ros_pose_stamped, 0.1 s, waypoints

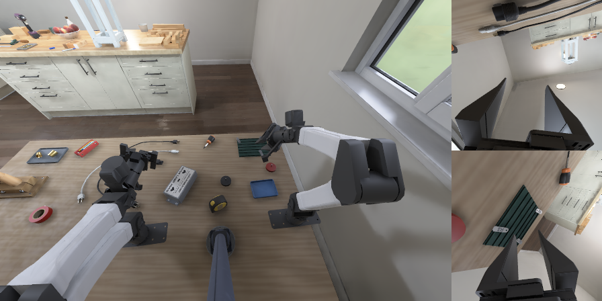R 375 -226 87, 61 37 -70, 34 68 66, 43. L 349 296 131, 99 -7 -12, 11 91 39, 75. Camera -84 -8 640, 63 -7 -78, -11 -99 0
right_pose: {position: {x: 0.3754, y: -0.2258, z: 0.0874}, orientation: {x: 0.278, y: 0.878, z: 0.292, w: 0.257}}
right_gripper: {position: 0.0430}
left_pose: {position: {x: 0.3494, y: 0.2960, z: 0.1308}, orientation: {x: 0.176, y: 0.726, z: 0.111, w: 0.656}}
left_gripper: {position: 0.0750}

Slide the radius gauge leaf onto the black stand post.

right_pose: {position: {x: 0.3975, y: -0.2081, z: 0.0874}, orientation: {x: 0.196, y: 0.911, z: 0.248, w: 0.264}}
right_gripper: {position: 0.0381}
